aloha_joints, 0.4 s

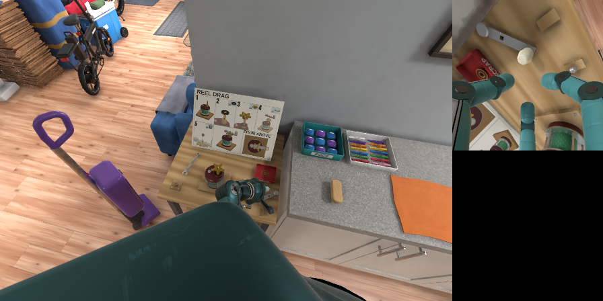R joints -73 5 90 -53 -78 -83, 311 351 86, 29 25 -93, -94 27 -22, 37, tips 0 -27 153, 24 14 153, -23 13 153. Torso joints 798. Base. Head 66 54. Camera 60 67 884, 24 54 -81, 91 -41 0
[-1.268, 0.087, 1.570, -0.928, -1.357, -1.446, 0.25, 0.000, -0.027, 0.153, 0.024, 0.014, 0.153, -0.023, 0.013, 0.153, 0.798, 0.000, 0.000, 0.000, 1.150, 0.942]

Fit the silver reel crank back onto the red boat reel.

[-1.139, 0.374, 1.223, -0.686, -1.790, -1.087, 0.25, 0.000, -0.027, 0.153, 0.024, 0.014, 0.153, -0.023, 0.013, 0.153, 0.799, 0.000, 0.000, 0.000, 1.149, 0.942]
